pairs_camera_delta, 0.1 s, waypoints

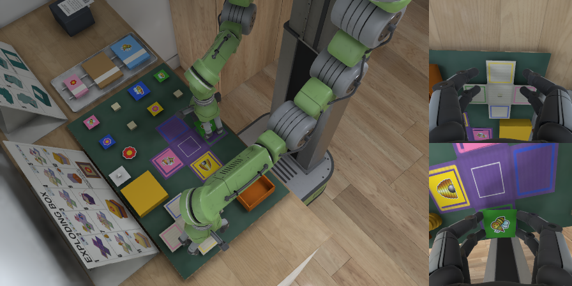R -26 -58 1342, 2 46 89, -50 -76 41, 55, tips 19 -36 146, 18 35 146, -18 35 146, -18 -36 147. L -26 254 1169, 3 46 89, -77 58 -27, 76, tips 18 46 147, 18 -46 147, -18 -46 147, -18 46 147. Base. Camera 2085, -3 -46 -89

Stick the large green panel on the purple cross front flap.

R: position x=+9 y=+3 z=+2 rotation rx=+0.2 ry=-2.2 rz=-5.1 grip=-15 thumb thumb_x=+0 thumb_y=+3 thumb_z=+0 index index_x=+0 index_y=-4 index_z=+0 middle middle_x=+0 middle_y=-4 middle_z=+0 ring ring_x=+0 ring_y=+6 ring_z=-1 | L: position x=+0 y=+0 z=+0 rotation rx=+0.0 ry=+0.2 rz=+0.2 grip=-1 thumb thumb_x=+0 thumb_y=+0 thumb_z=-1 index index_x=+0 index_y=+0 index_z=+0 middle middle_x=+0 middle_y=+0 middle_z=+0 ring ring_x=+0 ring_y=+0 ring_z=+0 | base forward=+1 left=+0 turn_left=+0.0
